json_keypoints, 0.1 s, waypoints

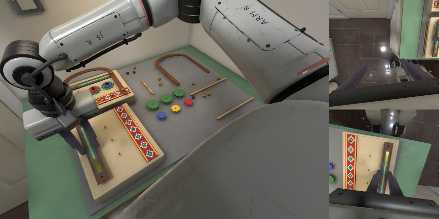R 433 -37 91, 0 0 -100, 12 99 0, 29. L 380 300 247, 0 0 -100, 0 -100 0, 128. Base. Head -41 48. Camera 129 -52 489, 50 -44 -75, -66 -75 0
{"right": {"points": [432.8, -37.2, 211.4, 429.9, -61.4, 91.4, 435.8, -13.1, 91.3]}, "left": {"points": [380.5, 299.7, 366.8, 380.5, 225.7, 246.8, 380.5, 373.7, 246.8]}, "base": [0.0, 0.0, 0.000], "head": [-0.724, 0.842]}

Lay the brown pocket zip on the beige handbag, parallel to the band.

{"right": {"points": [432.0, -38.2, 207.4, 429.7, -57.3, 87.4, 434.3, -18.8, 87.5]}, "left": {"points": [381.3, 299.3, 365.9, 381.2, 225.3, 245.9, 381.3, 373.3, 245.9]}, "base": [-0.1, 0.0, 0.000], "head": [-0.706, 0.832]}
